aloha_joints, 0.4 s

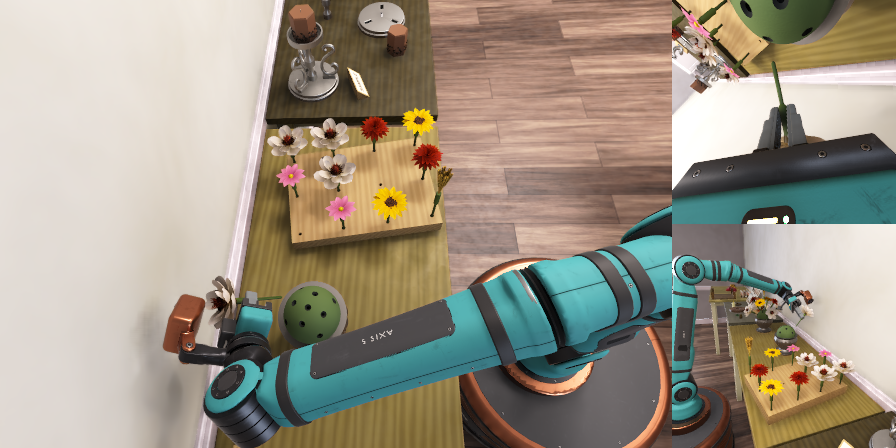R joints -27 7 99 -54 78 46, 735 152 214, 40 -68 -61, 23 72 -65, 10. Base. Camera 484 285 888, 18 -42 -89, -97 -22 -9
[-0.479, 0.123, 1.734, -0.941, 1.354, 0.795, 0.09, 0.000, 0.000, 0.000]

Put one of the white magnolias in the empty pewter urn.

[-0.503, 0.155, 1.693, -0.781, 1.334, 0.498, 0.00, 0.000, 0.000, 0.000]
